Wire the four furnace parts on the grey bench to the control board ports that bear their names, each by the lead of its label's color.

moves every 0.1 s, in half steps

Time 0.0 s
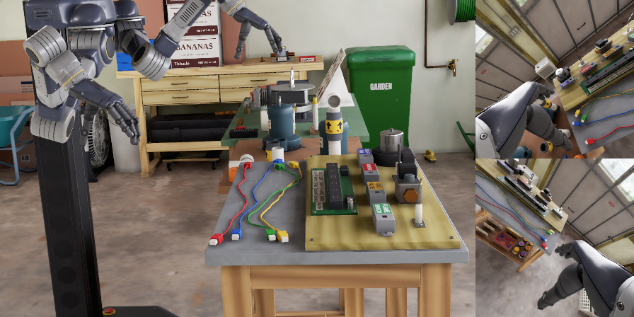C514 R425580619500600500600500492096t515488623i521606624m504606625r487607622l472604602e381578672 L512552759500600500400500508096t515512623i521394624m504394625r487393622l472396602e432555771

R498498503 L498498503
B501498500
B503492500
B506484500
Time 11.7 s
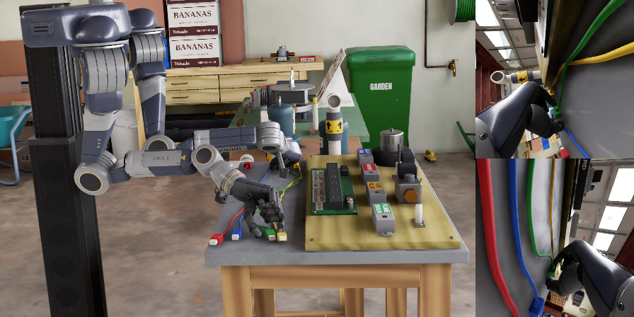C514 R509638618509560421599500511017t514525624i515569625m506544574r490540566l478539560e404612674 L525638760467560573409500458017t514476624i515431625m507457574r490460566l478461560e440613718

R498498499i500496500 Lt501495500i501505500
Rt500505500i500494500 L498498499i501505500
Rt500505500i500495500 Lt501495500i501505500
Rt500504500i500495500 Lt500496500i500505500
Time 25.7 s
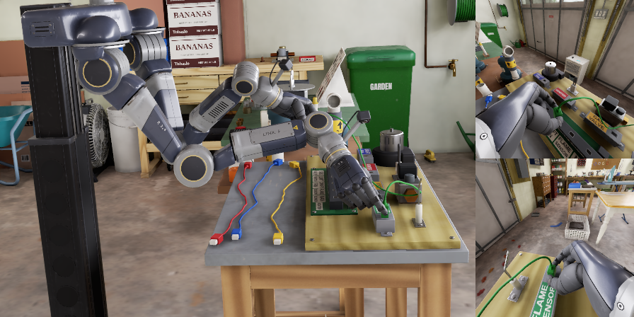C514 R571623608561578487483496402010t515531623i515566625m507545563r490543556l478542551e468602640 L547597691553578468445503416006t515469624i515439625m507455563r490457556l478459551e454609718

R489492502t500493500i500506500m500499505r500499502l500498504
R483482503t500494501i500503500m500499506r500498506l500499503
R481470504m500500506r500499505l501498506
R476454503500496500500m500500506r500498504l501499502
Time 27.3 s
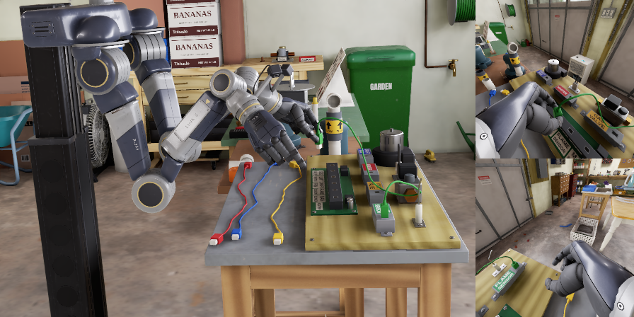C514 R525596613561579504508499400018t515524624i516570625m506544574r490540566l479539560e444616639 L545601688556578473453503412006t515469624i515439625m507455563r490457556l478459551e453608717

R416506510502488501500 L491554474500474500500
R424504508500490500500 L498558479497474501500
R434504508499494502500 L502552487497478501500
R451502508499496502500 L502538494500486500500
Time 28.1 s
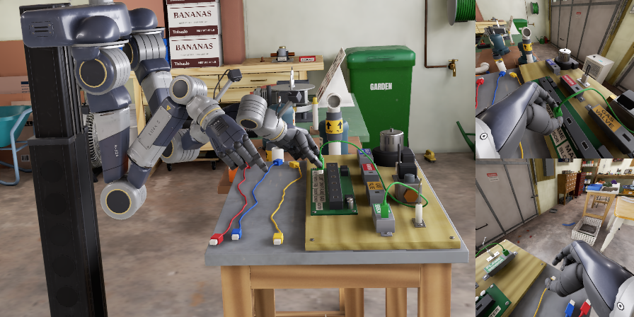C514 R507597614560580509516500401018t515524624i516570625m506544574r490540566l479539560e425620643 L546615683560578483471502404006t515469624i515439625m507455563r490457556l478459551e453607714

hold
hold
L499498502500498500500
R499500504
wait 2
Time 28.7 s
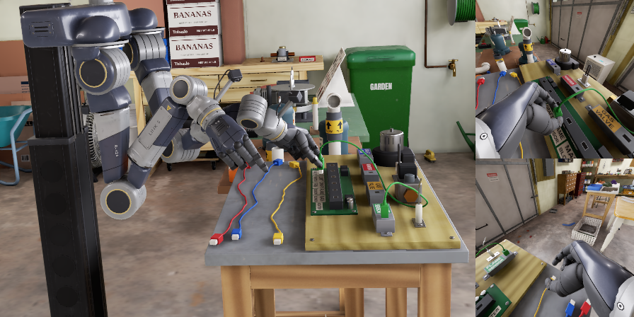C514 R507598615560580509516500401018t515524624i516570625m506544574r490540566l479539560e425620643 L546615683560578484471502404006t515469624i515439625m507455563r490457556l478459551e453607713

Lt501480493i503517494
hold
R499498502
L500500500500498500500
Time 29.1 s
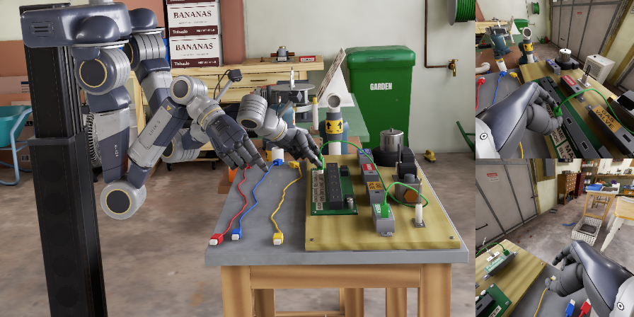C514 R507597615560580509516500401018t515524624i516570625m506544574r490540566l479539560e425620643 L546615683560578484471502404006t514468624i516439625m507455563r490457556l478459551e453607713

L507500497500494500500
L515502493500488500500
L521504488500482500500
L525506485500478500500
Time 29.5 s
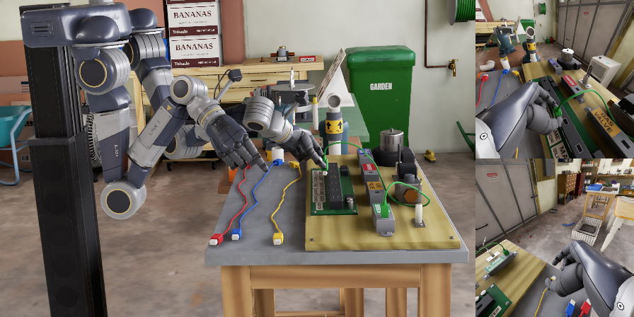C514 R507597615560580509516500401018t515524624i516570625m506544574r490540566l479539560e425620643 L549616681561579489480502402006t514468624i516439625m507455563r490457556l478459551e457603709

L523510487500482500500
L518514491500488500500
L509516497
L503516499500498500500
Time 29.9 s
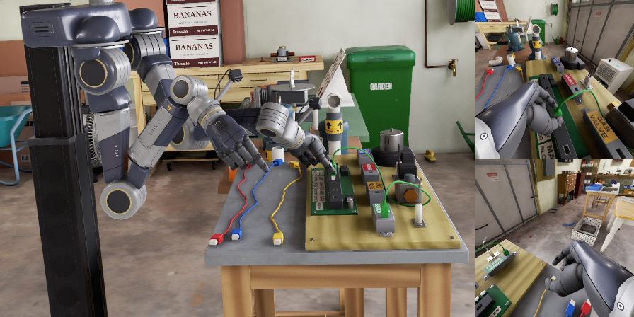C514 R507598615560580509516500401018t515524624i516570625m506544574r490540566l479539560e425620643 L554619679562579496490502401006t514468624i516439625m507455563r490457556l478459551e462597705

L499516502t503481494
L497512501
L497512501
hold
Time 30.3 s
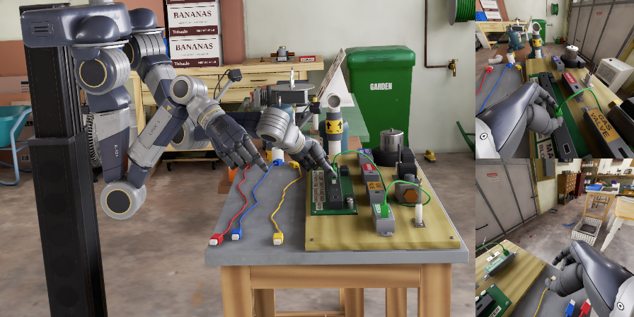C514 R507597615560580509516500401018t515524624i516570625m506544574r490540566l479539560e425620643 L554622679562578496490502401006t515468624i516439625m507455563r490457556l478459551e462596705

L498510503
hold
hold
L499510502499492502500
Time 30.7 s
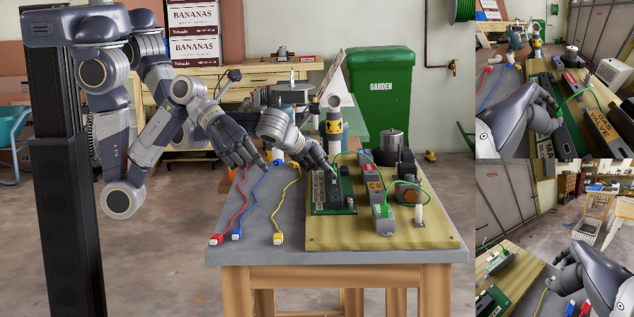C514 R507597615560580509516500401018t515524624i516570625m506544574r490540566l479539560e425620643 L554622679562578496490503401006t515468624i516439625m507455563r490457556l478459551e462597705

L497508501499486502500
L498510503501496503500
L498510506501512503500
L498510506499520502500
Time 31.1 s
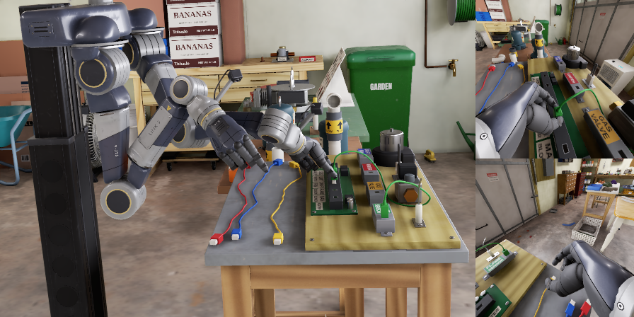C514 R507598614560580509516500401018t515524624i516570625m506544574r490540566l479539560e425620643 L554622679562578497492503400006t515468624i516439625m507455563r490457556l478459551e462596704

L498510506499518502500
L498510503500504500500
L497512501502490501500
L497510501501490503500
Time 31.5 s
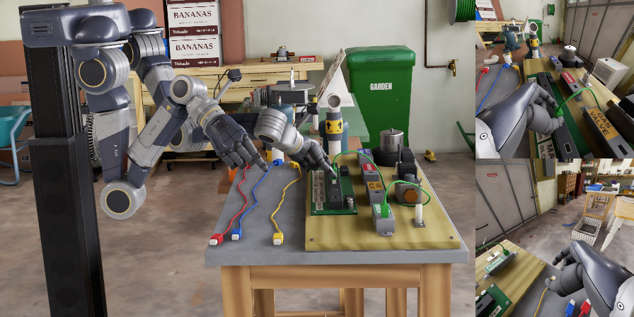C514 R507597615560580509516500401018t515524624i516570625m506544574r490540566l479539560e425620643 L554622679563578495488503401006t516468624i516439625m507455563r490457556l478459551e461598705

L499510502
hold
hold
L498504503
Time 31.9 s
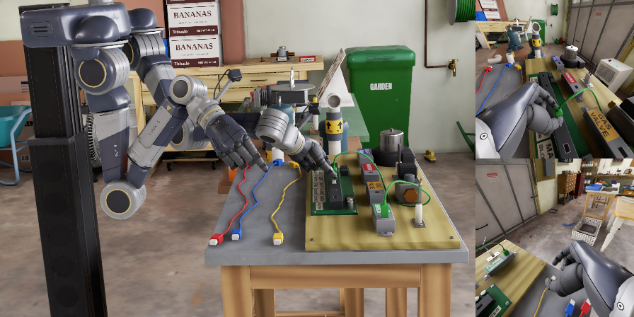C514 R507597615560580509516500401018t515524624i516570625m506544574r490540566l479539560e425620643 L554622679563578496490503401006t515468624i516439625m507455563r490457556l478459551e462597705

L498498503
L498492503
L499488502
L499488502
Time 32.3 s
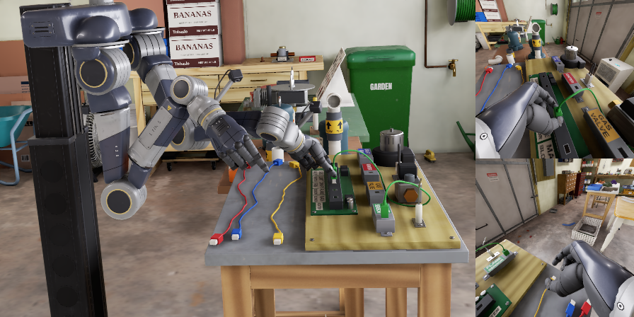C514 R507598615560580509516500401018t515524624i516570625m506544574r490540566l479539560e425620643 L554621679562579496490503401006t515468624i516439625m507455563r490457556l478459551e462597705

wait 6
L498498503
hold
hold
hold
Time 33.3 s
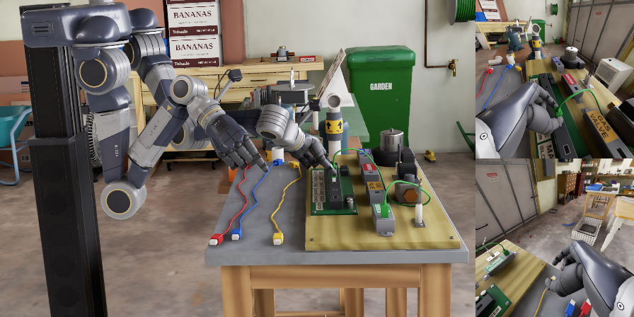C514 R507597615560580509516500401018t515524624i516570625m506544574r490540566l479539560e425620643 L554620679562579496490502401006t515468624i516439625m507455563r490457556l478459551e462597705

L498500503503496499500
L498500503506494499500
L498500503504494501500
L497504501
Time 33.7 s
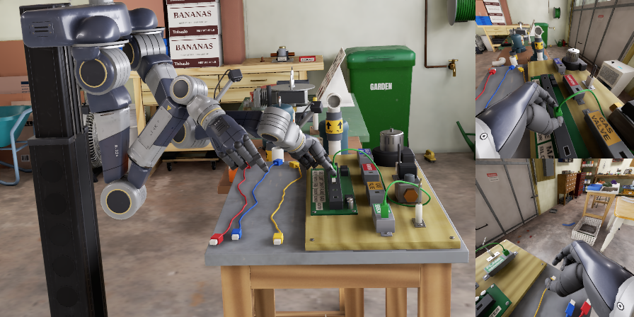C514 R507597615560580509516500401018t515524624i516570625m506544574r490540566l479539560e425620643 L553620680562579500493505400006t515468624i516439625m507455563r490457556l478459551e463595704

L499508502
L498512503500500500500
L498512503
L498512503
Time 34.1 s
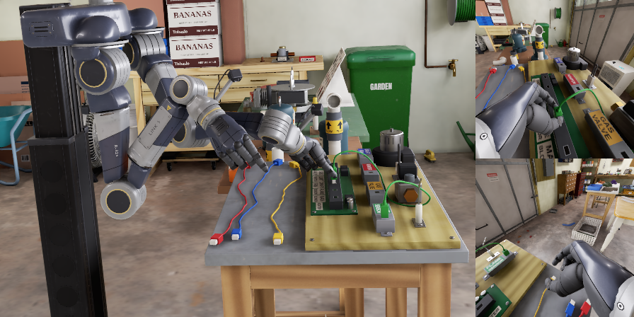C514 R507597615560580509516500401018t515524624i516570625m506544574r490540566l479539560e425620643 L553622679562578500493506400006t515468624i516439625m507455563r490457556l478459551e463595704

hold
hold
L498504503
L498498503
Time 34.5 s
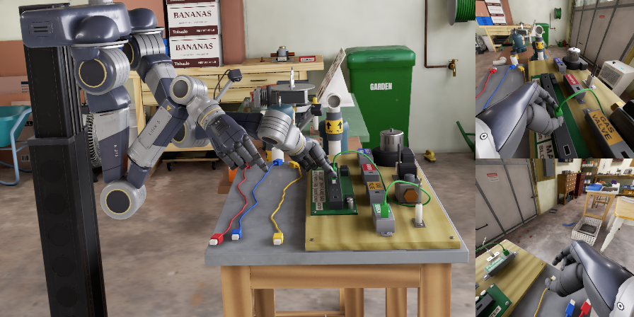C514 R507598615560580509516500401018t515524624i516570625m506544574r490540566l479539560e425620643 L553622679562579500493506400006t516468624i516439625m507455563r490457556l478459551e463595704

L498492503
L498488503
hold
hold
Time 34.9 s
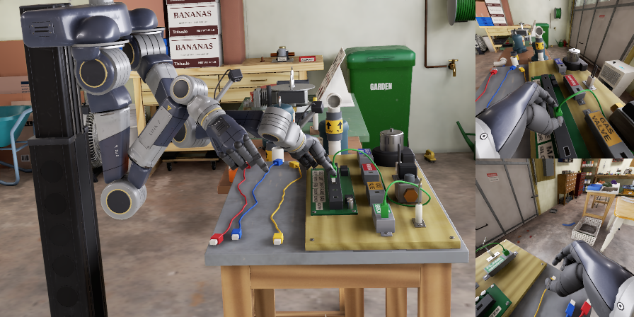C514 R507597615560580509516500401018t515524624i516570625m506544574r490540566l479539560e425620643 L553620680561579500493506400006t515468624i516439625m507455563r490457556l478459551e463595704

hold
L499498502
hold
L499498502493498500500
L499498502486498500500
L497500501486498500500
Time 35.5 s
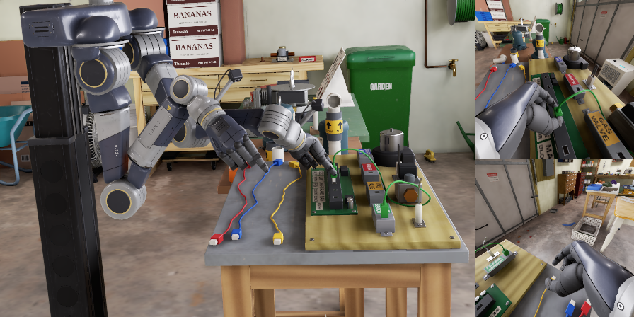C514 R507597615560580509516500401018t515524624i516570625m506544574r490540566l479539560e425620643 L554620679561579497494500400006t515468624i516439625m507455563r490457556l478459551e463595704

L497502501490498500500
L497508501
L499512502
L498512503
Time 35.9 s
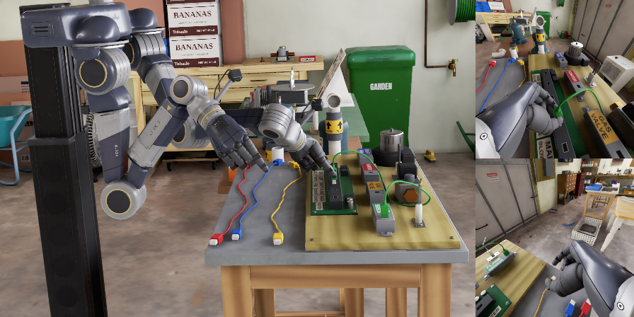C514 R507597615560580509516500401018t515524624i516570625m506544574r490540566l479539560e425620643 L553622679561579494495496400006t515468624i516439625m507455563r490457556l478459551e462596704

L498508503
L498508503
hold
hold
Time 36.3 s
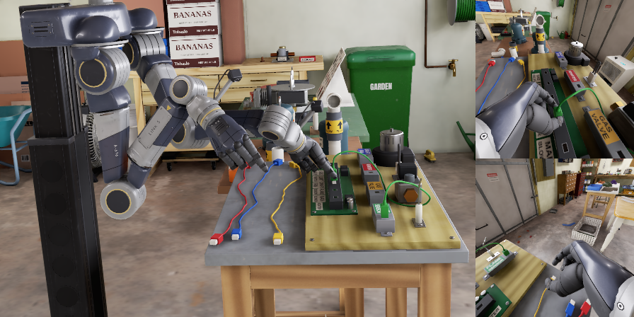C514 R507597615560580509516500401018t515524624i516570625m506544574r490540566l479539560e425620643 L553622679562578494495496400006t515468624i516439625m507455563r490457556l478459551e462596704

L499506502499498502500
L497504501499492502500
L497504501500486500500
L499504502502496501500
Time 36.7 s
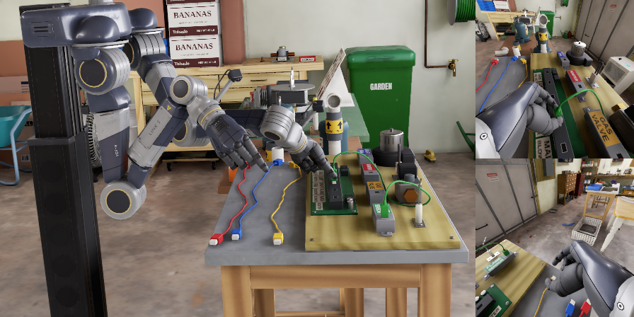C514 R507597615560580509516500401018t515524624i516570625m506544574r490540566l479539560e425620643 L554623679562578497501496400006t515468624i516439625m507455563r490457556l478459551e464594703

L498506503501512503500
L497506505499520502500
L497504505500518500500
L498504503500504500500
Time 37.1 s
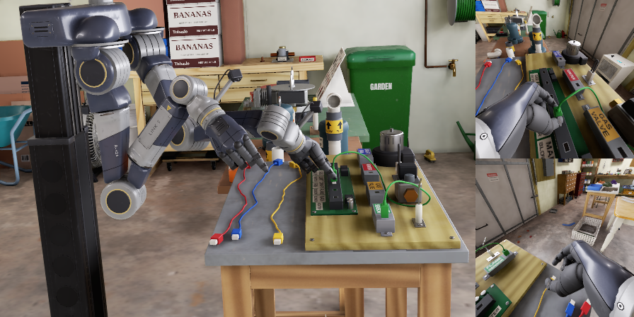C514 R507597615560580509516500401018t515524624i516570625m506544574r490540566l479539560e425620643 L553623679561579491490496401006t515468624i516439625m507455563r490457556l478459551e461598706

L497504501500490500500
L497504501500490500500
hold
hold
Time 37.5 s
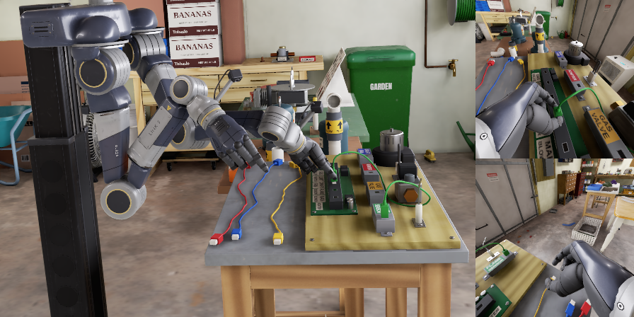C514 R507597615560580509516500401018t515524624i516570625m506544574r490540566l479539560e425620643 L553623679562578494495496400006t515468624i516439625m507455563r490457556l478459551e462596705

L499508502503500502500t503478492i503522492
L497512501504500501500t505468485i506531485
L497516501504500501500t505466484i507532484
L496520499506500502500t504466484i507533483
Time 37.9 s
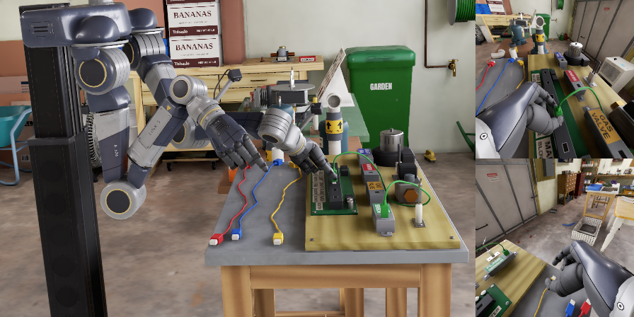C514 R507597615560580509516500401018t515524624i516570625m506544574r490540566l479539560e425620643 L554623679562578495495498400005t517467624i515439625m507455563r490457556l478459551e463596704

L496524499t503467485
L496526502
L496526502
hold
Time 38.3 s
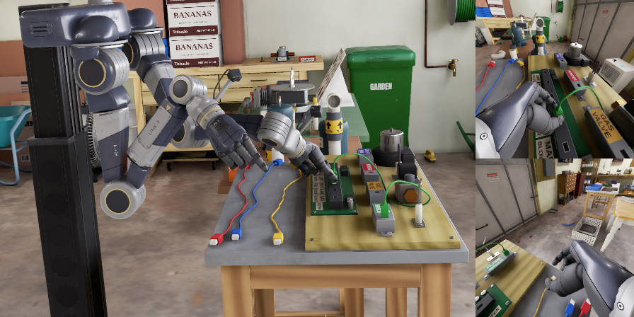C514 R507597615560580509516500401018t515524624i516570625m506544574r490540566l479539560e425620643 L553625679563578497495500400005t517467624i516439626m507455563r490457556l478459551e463595704

hold
hold
L494520501503500502500
L496524499506500502500
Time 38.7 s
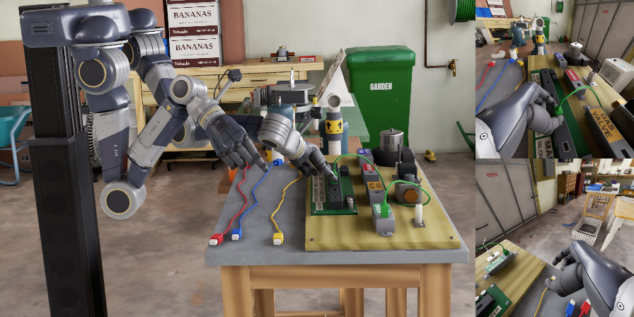C514 R507597615560580509516500401018t515524624i516570625m506544574r490540566l479539560e425620643 L553625679563578498495501400005t517467624i516439626m507455563r490457556l478459551e463595704

L496524499505498503500
L496522499504498505500
L496514502
L496506502499500504500
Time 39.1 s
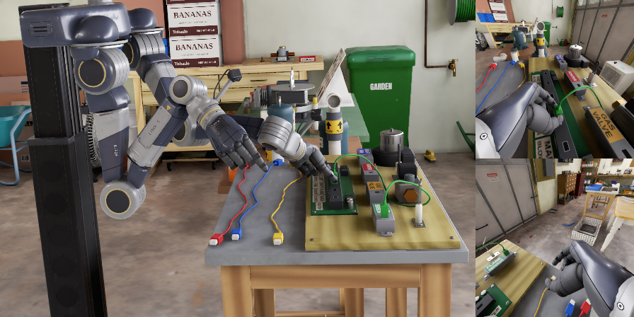C514 R507597615560580509516500401018t515524624i516570625m506544574r490540566l479539560e425620643 L553625679563578500495504400005t517466624i516438626m507455563r490457556l478459551e464594703

L496500502498500503500
L495496504
L493496503499500502500
hold
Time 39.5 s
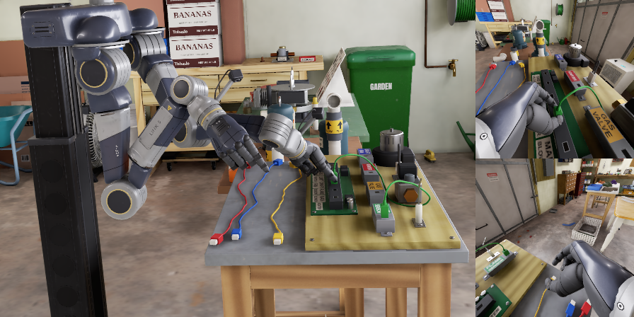C514 R507598615560580509516500401018t515524624i516570625m506544574r490540566l479539560e425620643 L554625679562579499495503400005t516466624i515438626m507455563r490457556l478459551e463595704

hold
L494498501t501483494i503519493
L494500501t500499500i500501500
Lt500502500i500499500
L494502501t500503500i500498500
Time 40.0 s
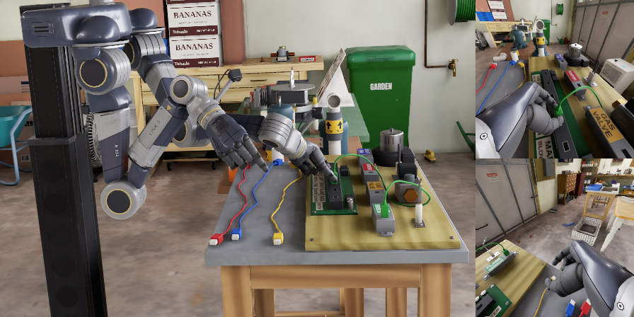C514 R507597615560580509516500401018t515524624i516570625m506544574r490540566l479539560e425620643 L553625678562579499495503400008t516468624i515436626m507455563r490457556l478459551e463595703

L493500503t500503499i500497499
L491496503t500507500i500494499m500500502r500501502l500501501
L488488504t499506500m500501505r501503503l501503503
L482480505i500497500m500500506r500502506l501502505
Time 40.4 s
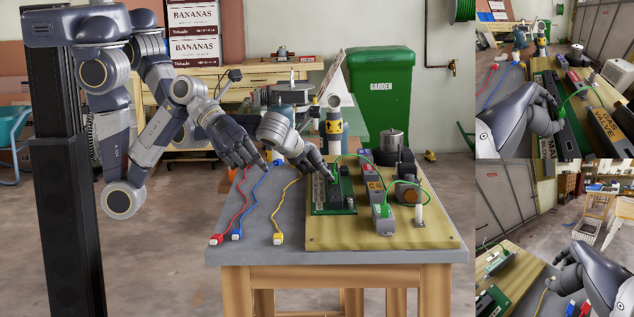C514 R507597615560580509516500401018t515524624i516570625m506544574r490540566l479539560e425620643 L551623679562579499495503400017t516475624i515430625m507456566r490459558l478461553e462596704

L477472509501502503500m499500506r500501504l501501503
L475464515504504505500m499500506r500500503l500500502
L478458521506508509500i500501500m500500502r500500502l500499503e486510503
L482458529508510513500m500500502r500500502
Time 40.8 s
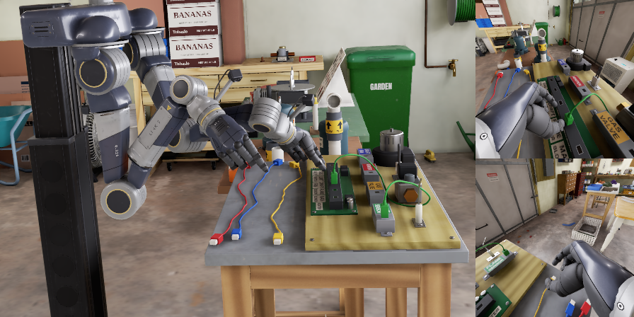C514 R507597615560580509516500401018t515524624i516570625m506544574r490540566l479539560e425620643 L547615682557582499490506401018t515476624i515430625m506456572r490460562l478461557e459598705

R501500503497498501500 L484462538510512517500m500500502r500500502l500499503
R504502501495494504500 L485466543510514517500m500500502r500500502l500500502
R509504501491490506500 L487470547512514518500r500500502
R512506501487484508500 L489476551512514518500m500500501r500500502l501501501
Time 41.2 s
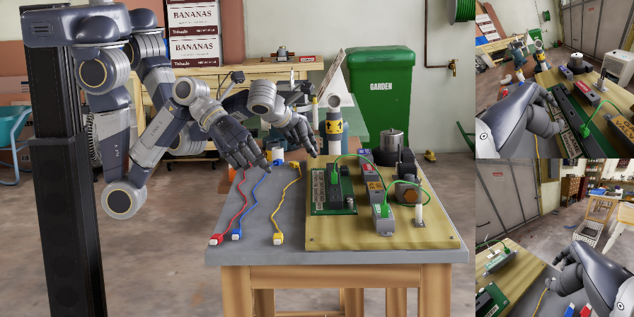C514 R509598614556582509521496402018t515524624i516570625m506544574r490540566l479539560e426620643 L543609691546589501479512403017t515476624i515431625m506456574r490460565l478460559e459601708

R514510500484480513500 L493480553512514518500
R513512499481476514500 L493484553512514518500
R512512501480474515500 L494486554512514518500
R511514502480476515500 L493490556512514518500
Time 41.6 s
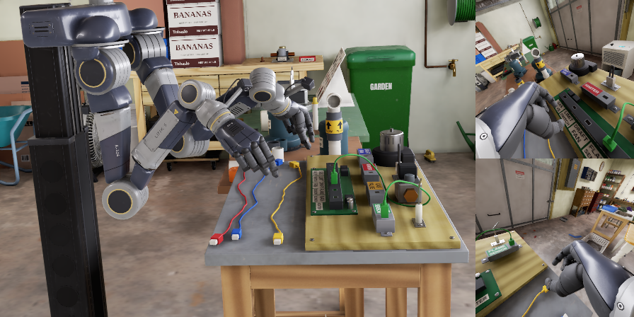C514 R511602614545589506540486409018t515524624i516570625m506544574r490540566l479539560e426620642 L542606703533594504467516407017t515476624i515431625m506456574r490460566l479461560e460603712

R511514502480476515500 L493492556512514518500
R509514501480474515500 L493494556512514518500
R507516500478474514500 L494496554511514520500
R506516502479476512500 L496498555509514518500
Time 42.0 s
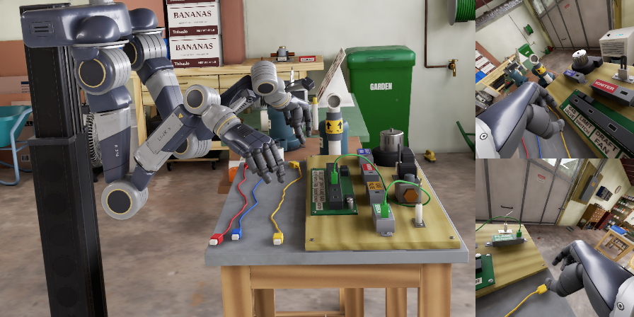C514 R513605614535594499558478422018t515524624i516570625m506544574r490540566l479539560e426620642 L540605715520598509454517413017t515476624i515431625m506456574r490460566l479461560e461605716

R505516503481476514500 L496498555510516517500
R505516503480474515500 L496500555512516518500
R505516503480474515500 L496504555512514518500
R505518503480476515500 L496506555512514518500
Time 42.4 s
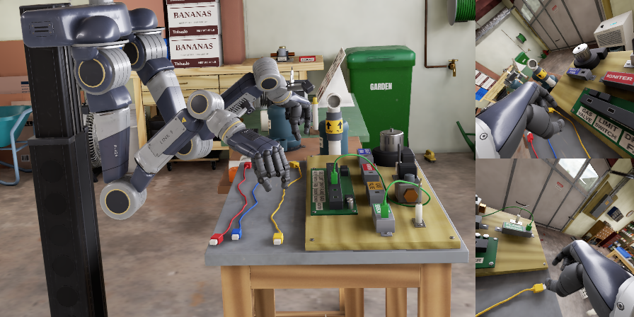C514 R514609614524596490574475438018t515524624i516570625m506544574r490540566l479539560e425620642 L539606727508598516442517420017t515476624i515431625m506456574r490460566l479461560e462607721

R503518502480476515500 L497508554512514518500
R503518502481474514500 L497508554512514518500
R503518502481474514500 L497510554510514517500
R502518504480476515500 L497512554510514517500
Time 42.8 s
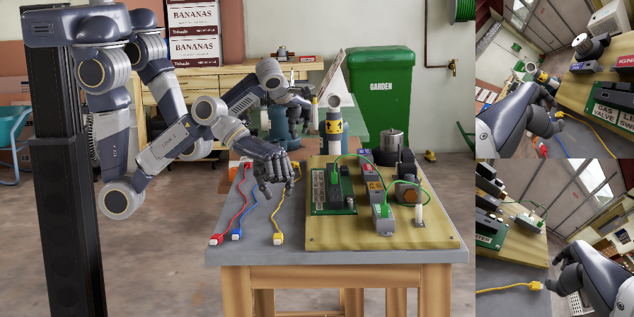C514 R515614614516596480587476457018t515524624i516570625m506544574r490540566l479539560e424620642 L538608739497597524432515429017t515476624i515431625m506456574r490460566l479461560e462609726

R502518504478476514500 L497514554512514518500
R502518504478474514500 L497516551512514518500
R501518503480474515500 L497520551512514518500
R501518503481474514500 L498522549510514517500
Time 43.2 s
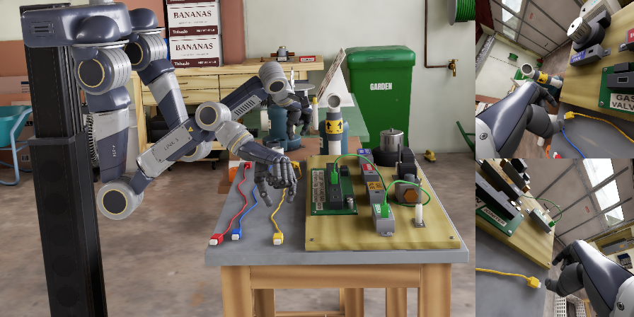C514 R516618614511594467596481479018t515524624i516570625m506544574r490540566l479539560e423620643 L538612751486593533423511438017t515476624i515431625m506456574r490460566l479461560e461610730

R502520504481476514500 L497526547510516517500
R501518503480476515500 L496530545512516518500
R501518503480474515500 L497534544512514518500
R501520503480476515500 L497538539510512517500
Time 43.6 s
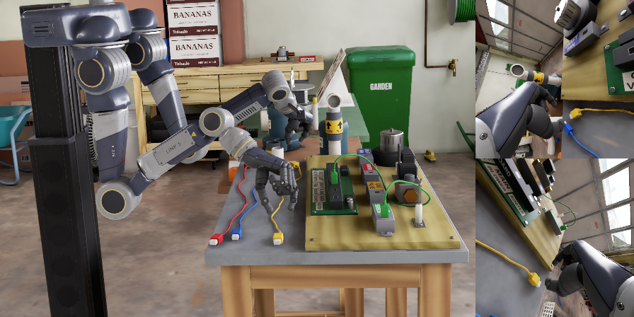C514 R516622614508589455600491500018t515524624i516570625m506544574r490540566l479539560e422620643 L537619761478588543415504447017t515476624i515431625m506456574r490460566l479461560e459613734

R499520502481478514500 L497538532508512513500
R499518502485480511500 L496536527508510510500
R499514502490486508500 L496528519505506506500
R499510502495492504500 L497518512502502504500
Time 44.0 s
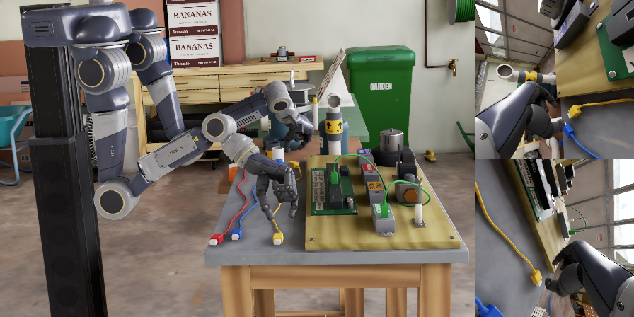C514 R517626614508584447599499513018t515524624i516570625m506544574r490540566l479539560e421620643 L536626766474584548412500453017t515476624i515431625m506456574r490460566l479461560e456614737

R499506502496496502500
L499502502
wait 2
L498498499
hold
